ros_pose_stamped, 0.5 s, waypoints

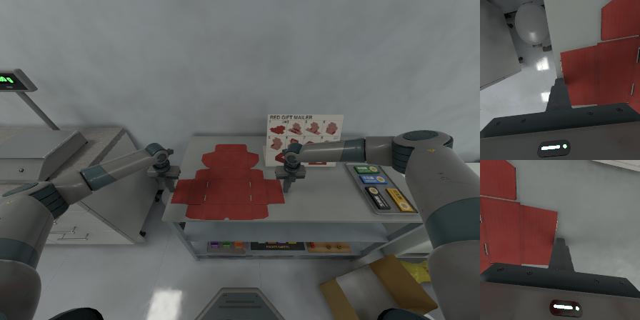R 616 -238 13, 0 -6 -100, 0 -100 6, 0. L 616 357 13, 0 6 -100, -1 -100 -6, 0. Base. Head 0 45. Camera 136 0 717, 70 0 -71, 0 -100 0
right_pose: {position: {x: 0.6159, y: -0.2375, z: 0.0126}, orientation: {x: 1.000, y: 0.000, z: 0.000, w: 0.028}}
right_gripper: {position: 0.0000}
left_pose: {position: {x: 0.6164, y: 0.3571, z: 0.0126}, orientation: {x: -1.000, y: 0.003, z: -0.002, w: 0.030}}
left_gripper: {position: 0.0000}
base: {forward: 0.0000, left: 0.0000, turn_left: 0.000}
head: {pan: 0.002, tilt: 0.786}

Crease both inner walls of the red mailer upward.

right_pose: {position: {x: 0.6158, y: -0.1954, z: 0.0760}, orientation: {x: 1.000, y: 0.000, z: 0.001, w: 0.026}}
right_gripper: {position: 0.0003}
left_pose: {position: {x: 0.6156, y: 0.3159, z: 0.0760}, orientation: {x: -1.000, y: 0.003, z: 0.000, w: 0.027}}
left_gripper: {position: 0.0003}
base: {forward: 0.0000, left: 0.0000, turn_left: 0.001}
head: {pan: 0.004, tilt: 0.786}
